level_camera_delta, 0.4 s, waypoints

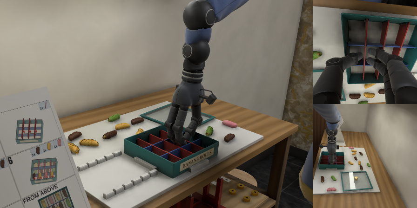R 107 482 1045, -6 100 -5, -69 -8 -72, 11, tips 0 -17 176, 15 16 178, -15 16 178. Base. Camera 533, 2 34 94, 100 -5 0

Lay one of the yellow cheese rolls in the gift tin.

R488464499500487500501t500499500i500500500m500500500 B500500500
